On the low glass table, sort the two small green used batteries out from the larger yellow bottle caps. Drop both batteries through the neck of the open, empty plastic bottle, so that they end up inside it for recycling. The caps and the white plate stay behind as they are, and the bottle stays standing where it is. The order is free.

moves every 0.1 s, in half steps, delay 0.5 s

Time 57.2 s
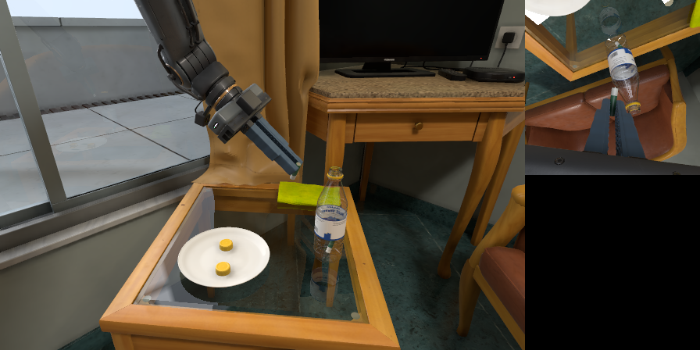C525 R518559387572565476550475583009e451435332

R539488506478514490500
R530496504483512492500
R523500503488508496500
R513500500494504498500
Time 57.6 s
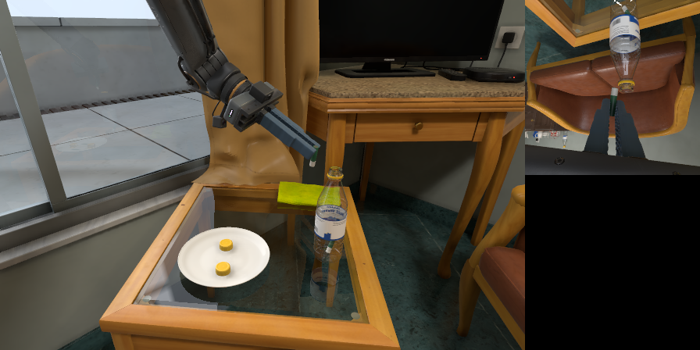C525 R526552389577548458553490584009e454446340

hold
R500500500
hold
hold
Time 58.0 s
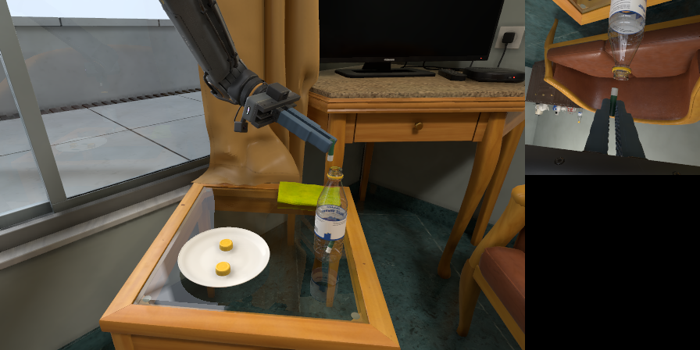C525 R534550390574536443561499579009e459461346

R504504501
R509510502
R508518499
R506524499
R503524500
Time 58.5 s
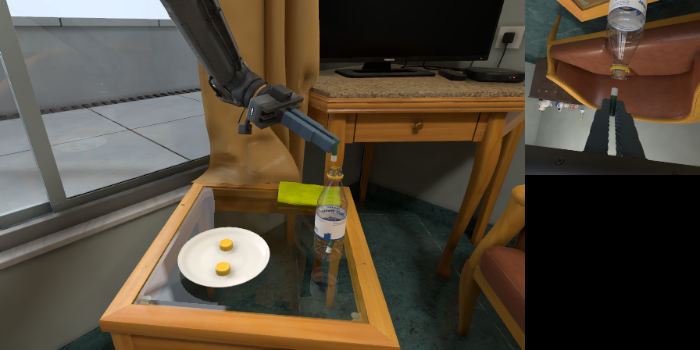C525 R535550390574535442562500579009e460464347

R502520501
R500516500
R500510500
R500504500
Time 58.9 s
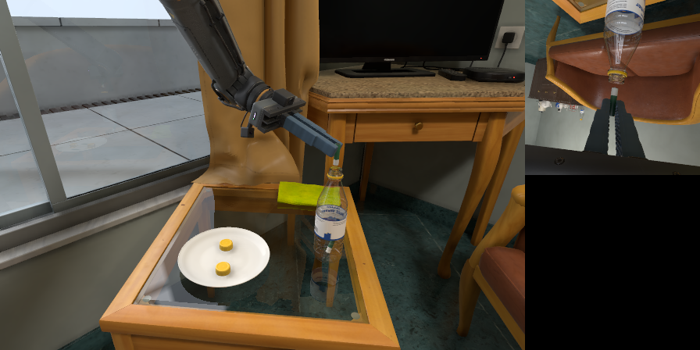C525 R536553390574535442562500579009e461466348

hold
hold
R500500500498500499523
hold
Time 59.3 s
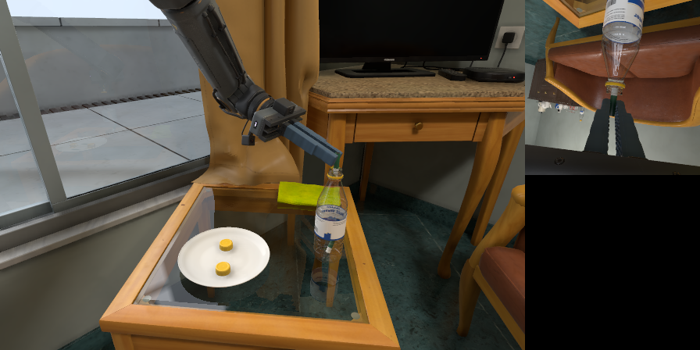C525 R536557390574535442562500579009e461470349

hold
hold
hold
hold
R500498500502500501500
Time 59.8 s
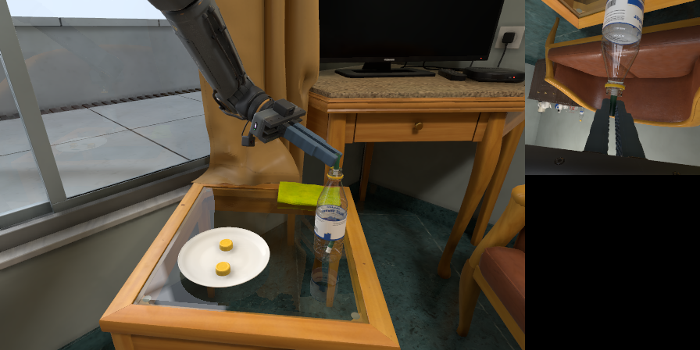C525 R536557390574535442562500579009e461470349

R495492503503500505500
R487484510508500512500
R478478518515500517500
R470474522517500521500
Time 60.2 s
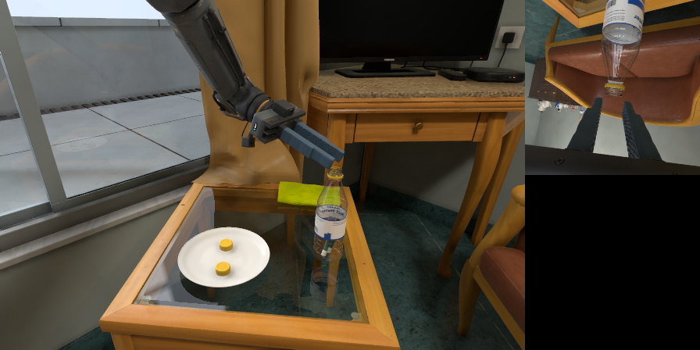C525 R536557390574534442562500579032e461471349

R463474527520500526500
R458474533523500529500
R456474536525500530500
R456476536523500529500
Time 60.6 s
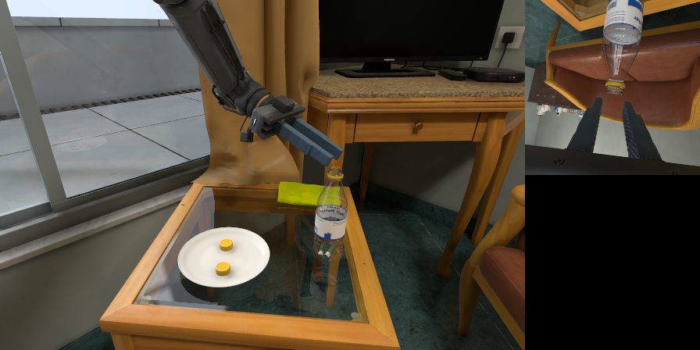C525 R535556392572539443562500579032e461467348

R459480532522500528500
R463484527518500525500
R472486522515500520500
R479492517512500514500
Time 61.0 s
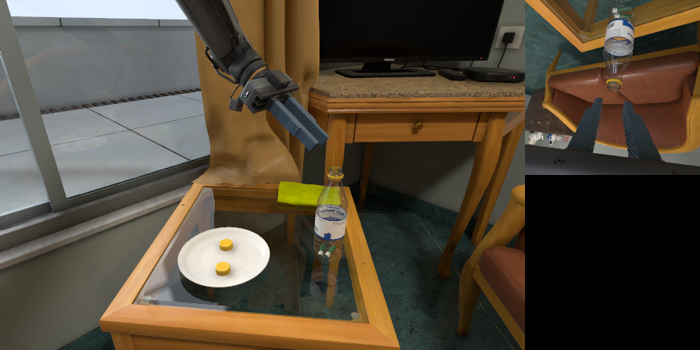C525 R528550397563560450562500579032e459455344

R490496510507500508500
hold
R501500498
hold
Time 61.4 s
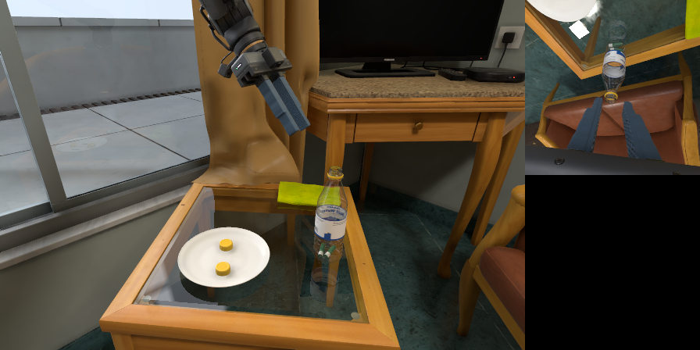C525 R519546404549578461562500579032e458447339

hold
R500500500
hold
hold
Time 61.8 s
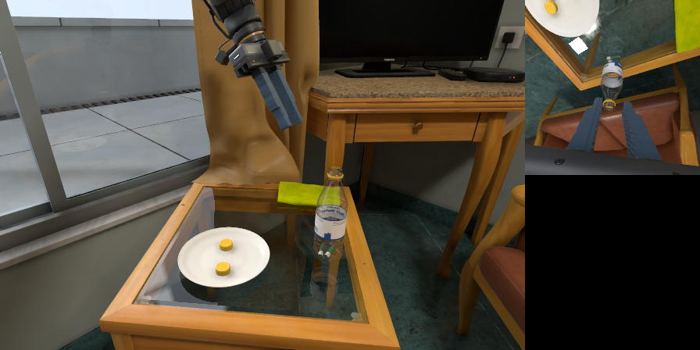C525 R516545407544583466562500579032e458444337

hold
hold
hold
hold
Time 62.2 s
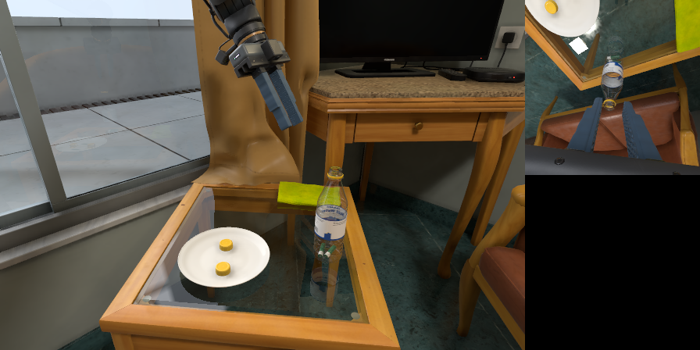C525 R516545407544583466562500579032e458444337

hold
hold
hold
hold
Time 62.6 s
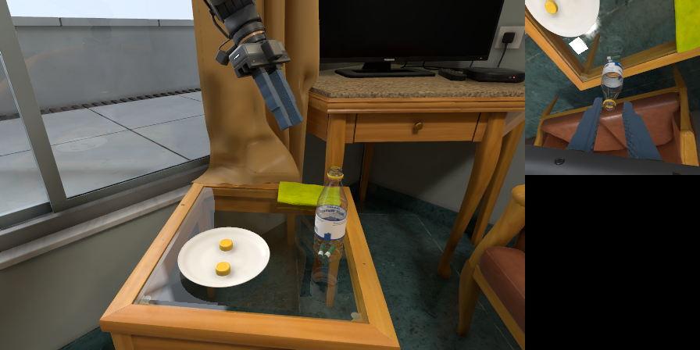C525 R516545407544583466562500579032e458444337

done
